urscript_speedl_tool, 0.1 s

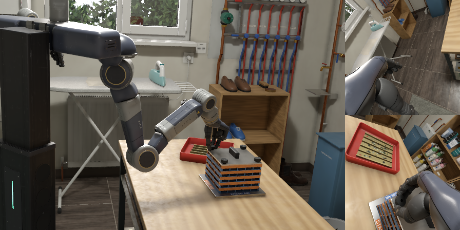R 192 603 1679, 0 100 0, 59 0 81, 19, tips 15 29 124, 24 63 125, 7 64 125, -10 43 56, -22 42 51. L -501 383 1976, 0 100 0, -54 0 -84, 96, tips 15 12 123, 21 -106 124, 4 -106 125, -13 -107 122, -28 -104 102. Base. Camera 746, 2 28 96, 100 -6 0

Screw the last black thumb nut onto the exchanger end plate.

speedl(in_tool([0.002, 0.001, 0.009, 0.00, 0.02, 1.63]), a=5) # right
rq_move(243) # right
set_thumb([0.000, 0.000, 0.000]) # right
set_index([0.000, 0.000, 0.000]) # right
set_middle([0.000, 0.000, 0.000]) # right
set_ring([0.000, 0.000, 0.000]) # right
set_little([0.000, 0.000, 0.000]) # right
speedl(in_tool([0.000, 0.000, 0.000, 0.00, 0.00, 0.00]), a=5) # left
rq_move(0) # left
set_thumb([0.000, 0.000, 0.000]) # left
set_index([0.000, 0.000, 0.000]) # left
set_middle([0.000, 0.000, 0.000]) # left
set_ring([0.000, 0.000, 0.000]) # left
set_little([0.000, 0.000, 0.000]) # left
set_base([0.000, 0.000, 0.00])
